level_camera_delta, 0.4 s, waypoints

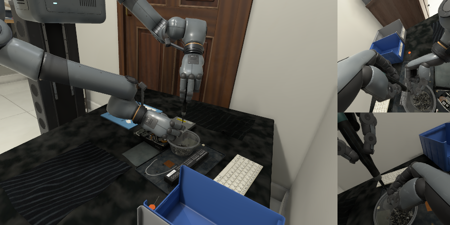R 66 357 612, 72 50 48, 55 -1 -83, 0, tips 17 38 123, 24 52 124, 6 44 71, -13 40 64. L 70 240 618, 1 100 0, 4 0 100, 8, tips 17 -34 123, 25 -58 124, 6 -59 124, -14 -43 56. Base. Camera 960, 3 44 90, 100 -7 0

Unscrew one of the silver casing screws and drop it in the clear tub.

R500500500500500500501t500503501i500498501m500500504r500500503 L500498500500500500492t506464482i498520490m500519489r500500500 B500500500
